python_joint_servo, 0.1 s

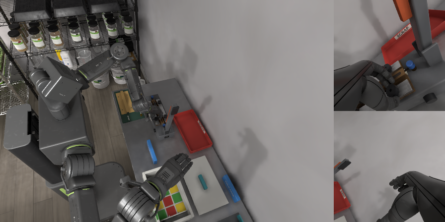R joints 148 96 -93 114 112 -75 0, 380 -371 1343, 44 24 -87, 76 41 50, 81, tips 13 -10 103, 18 89 104, 3 90 105, -11 90 102, -24 88 86. L joints 105 27 -128 118 48 -67 116, 488 89 935, -1 0 -100, -99 -15 1, 25, tips 12 -21 104, 21 -59 105, 5 -59 105, -9 -36 47, -19 -35 42. Torso joints 758. Base. Camera 232 -575 1978, 26 54 -80, 93 -35 7
right.servo_j([2.588, 1.682, -1.623, 1.982, 1.959, -1.304, 0.004])
right.gripper.move(0.081)
right.move_thumb(0.013, -0.010, 0.103)
right.move_index(0.018, 0.089, 0.104)
right.move_middle(0.003, 0.090, 0.105)
right.move_ring(-0.011, 0.090, 0.102)
right.move_little(-0.024, 0.088, 0.086)
left.servo_j([1.834, 0.475, -2.233, 2.063, 0.831, -1.168, 2.018])
left.gripper.move(0.025)
left.move_thumb(0.012, -0.021, 0.104)
left.move_index(0.021, -0.059, 0.105)
left.move_middle(0.005, -0.059, 0.105)
left.move_ring(-0.009, -0.036, 0.047)
left.move_little(-0.019, -0.035, 0.042)
torso.move(0.758)
base.move(0.000, 0.000, 0.000)

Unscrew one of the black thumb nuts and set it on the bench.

right.servo_j([2.590, 1.676, -1.621, 1.974, 1.961, -1.308, 0.004])
left.servo_j([1.839, 0.668, -2.249, 2.062, 0.776, -0.718, 1.347])
left.gripper.move(0.027)
left.move_thumb(0.012, -0.020, 0.104)
left.move_middle(0.005, -0.060, 0.105)
left.move_ring(-0.009, -0.035, 0.048)
left.move_little(-0.018, -0.034, 0.043)
torso.move(0.755)
